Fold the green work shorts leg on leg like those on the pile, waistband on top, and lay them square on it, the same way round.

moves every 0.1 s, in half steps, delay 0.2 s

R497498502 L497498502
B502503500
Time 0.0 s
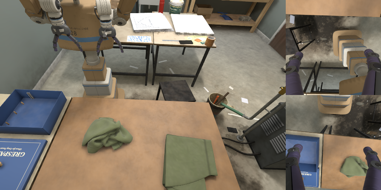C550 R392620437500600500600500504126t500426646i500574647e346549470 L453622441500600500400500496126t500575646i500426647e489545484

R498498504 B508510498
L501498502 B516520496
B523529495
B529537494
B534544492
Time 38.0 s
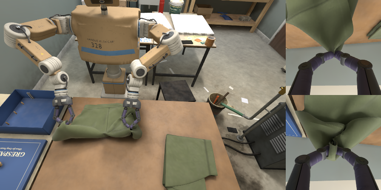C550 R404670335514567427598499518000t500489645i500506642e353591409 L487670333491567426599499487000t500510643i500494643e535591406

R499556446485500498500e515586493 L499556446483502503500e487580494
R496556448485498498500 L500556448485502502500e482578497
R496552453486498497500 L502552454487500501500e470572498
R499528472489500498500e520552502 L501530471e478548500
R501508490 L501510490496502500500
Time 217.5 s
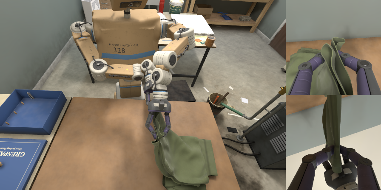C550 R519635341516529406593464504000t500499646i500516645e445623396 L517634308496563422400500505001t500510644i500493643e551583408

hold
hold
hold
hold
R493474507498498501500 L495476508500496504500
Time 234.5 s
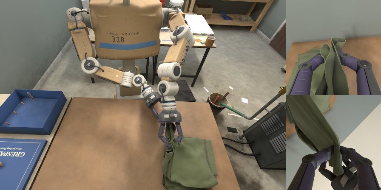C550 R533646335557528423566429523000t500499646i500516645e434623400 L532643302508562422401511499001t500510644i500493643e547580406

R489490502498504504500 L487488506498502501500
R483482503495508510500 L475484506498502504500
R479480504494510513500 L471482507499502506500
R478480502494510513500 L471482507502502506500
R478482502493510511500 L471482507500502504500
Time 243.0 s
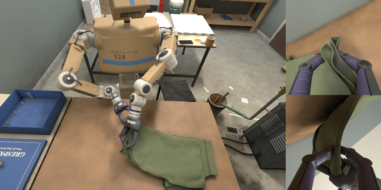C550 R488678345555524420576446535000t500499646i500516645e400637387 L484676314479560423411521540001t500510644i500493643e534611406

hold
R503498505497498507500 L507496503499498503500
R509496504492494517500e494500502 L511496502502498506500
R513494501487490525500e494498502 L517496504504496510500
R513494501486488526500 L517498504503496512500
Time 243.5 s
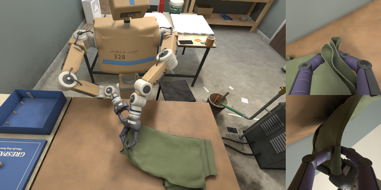C550 R489678346555525420578451538000t500499646i500516645e400637387 L485676313479560423410519539001t500510644i500493643e535611406

R513494501486488526500 L518498503503496512500
R514496503487488527500 L517498504502496511500
R512494504487488527500 L518496503502496511500
R512494504487488525500 L517496504505496511500
R514494503487488525500 L517496504505496511500
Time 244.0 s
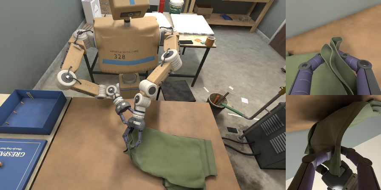C550 R492678345557528422582476551000t500499646i500516645e401633386 L489676313476559423407509536001t500510644i500493643e542611405

R514494503487488525500 L515496502502496511500
R514492503486486526500e507474493 L515498502502496511500
R514494503486486526500e512474493 L517498504505496511500
R510496501490490521500 L514496503504496510500
hold
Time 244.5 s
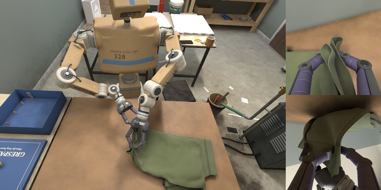C550 R495677345558531425579499561000t500499646i500516645e402628385 L493676313474560424405499533001t500510644i500493643e546611405

hold
hold
R500496504
hold
R500496504498500501500
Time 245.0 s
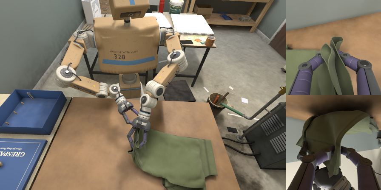C550 R496677345559533426577506563000t500499646i500516645e403626384 L494676313473560425405496531001t500510644i500493643e548612405

hold
R510490501 L511490502501498502500
R523478499498502501500 L524478501502494506500
R533468500497502502500 L535468499503492508500
R538466500496502505500 L541464498504492510500
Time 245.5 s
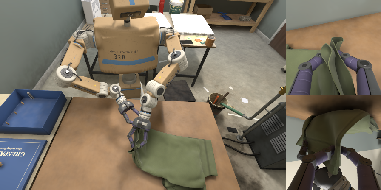C550 R498675345558532425577507563000t500499646i500516645e405626384 L496675313473560424405494529001t500510644i500493643e550611405

R538468497496502505500 L541468498504492510500
R538470497496500505500 L540470496504492510500
R537470498494498506500 L540470496504492510500
R537470498494498506500 L543472497504492510500
R538472497493496504500 L543472497504492510500
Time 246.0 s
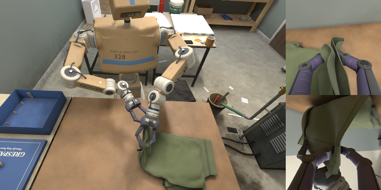C550 R507668343556532424577512562000t500499646i500516645e410626384 L505668312474560424404486523001t500510644i500493643e557607406

R540472496492496505500 L543474497504490510500
R540472496491494508500 L541474498504490510500
R540472496491490508500e534484502 L543474497502490511500
R540472496489488509500e532476501 L544474495502490511500
R540474496488486510500 L547474496504490510500
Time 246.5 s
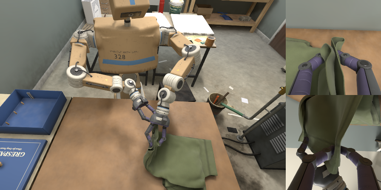C550 R518662342557530424574521564000t500499646i500516645e418625384 L517661310475560424404477514001t500510644i500493643e565604408

R540476496488484510500 L547476496504490510500
R540480496486484509500 L544480495504490510500
R539482494486484509500 L542486495504490510500
R539488494486484509500 L543490497504490510500
R538492497485484510500 L543494497502490511500
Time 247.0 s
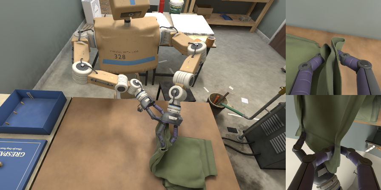C550 R529657340565527429563535570000t500499646i500516645e426619385 L529656308476560424405468504001t500510644i500493643e572602410

R538494497485486510500 L543496497501490509500
R538496497485486510500 L540498496503492508500
R536496496485486507500 L537496495503492508500
R534496497484486508500 L537496495503492508500
R534498497484486508500 L538496497503492508500
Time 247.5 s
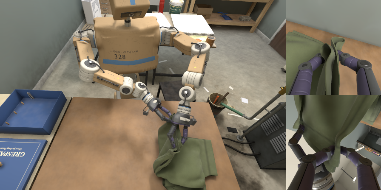C550 R541656338572523435549550572000t500499646i500516645e436617388 L542656307477560423409459495001t500510644i500493643e578603412

R535496499483488506500 L538498497503492508500
R535498499483488506500 L536498496501492509500
R526498500487490506500 L527498497
L512498500501498502500
hold
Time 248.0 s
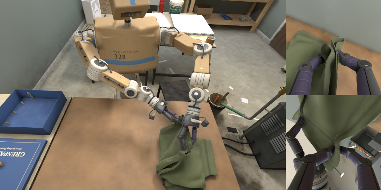C550 R550656336577520439538562568000t500499646i500516645e444619392 L551656305478560423412453489001t500510644i500493643e581604413

L492496503500500500500
hold
L497498502
hold
hold
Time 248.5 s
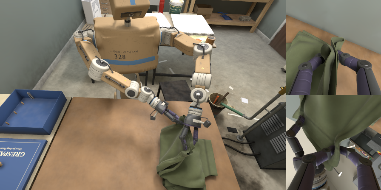C550 R551656336577519440537563568000t500499646i500516645e445619393 L552656305478560423413453488001t500510644i500493643e581605414

hold
R497498507 L495498503
R497508507e494534499 L495508503e491516494
R497524507e489564498 L495526503e493534493
R496542505e490580499 L494542502e493548493
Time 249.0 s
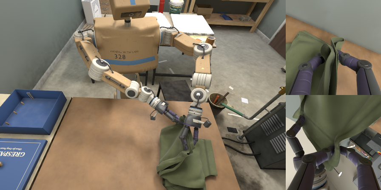C550 R551656336577519440537564568000t500499646i500516645e445620393 L553656305478560423413453488001t500510644i500493643e581605414

R498550504e495582503 L496550500e493554493
R496550505e497580502 L497550502e496554493
R496540505e496568500 L497540502e496548493
R497536507e497562499 L495534503e496546493
R497538507e497568499 L495536503e496548493
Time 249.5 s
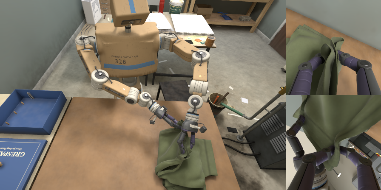C550 R551669336577520440537563568000t500499646i500516645e442641392 L552669305478560423413453488001t500510644i500493643e582617413

R496532505e494566499 L497530502e496546493
R496518505e496552500 L497516502e496532493
Re499528503 L497500502e492516495
R497496507
hold
